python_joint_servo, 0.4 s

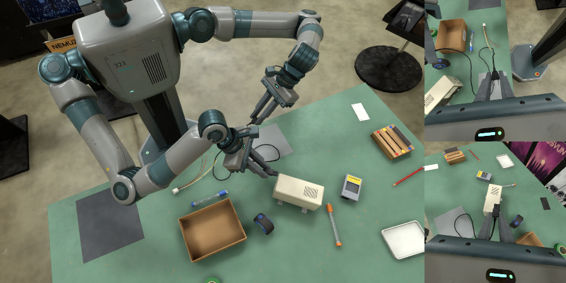R joints 66 -5 -58 100 -137 95 34, 600 228 204, 40 45 -80, 74 -67 -1, 19. L joints 28 73 -13 131 -70 87 -38, 408 307 188, 3 -54 -84, -100 -4 -1, 22. Torso joints 686. Base. Camera 814 10 957, -45 13 -88, 41 91 -8
right.servo_j([1.155, -0.092, -1.004, 1.739, -2.385, 1.666, 0.594])
right.gripper.move(0.019)
left.servo_j([0.496, 1.277, -0.219, 2.283, -1.226, 1.513, -0.661])
left.gripper.move(0.022)
torso.move(0.686)
base.move(0.000, 0.000, 0.000)

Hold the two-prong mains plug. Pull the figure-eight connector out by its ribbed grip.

right.servo_j([1.340, -0.088, -0.900, 1.723, -2.225, 1.714, 0.582])
right.gripper.move(0.000)
left.servo_j([0.965, 1.149, -0.308, 2.220, -1.067, 1.733, -0.373])
left.gripper.move(0.000)
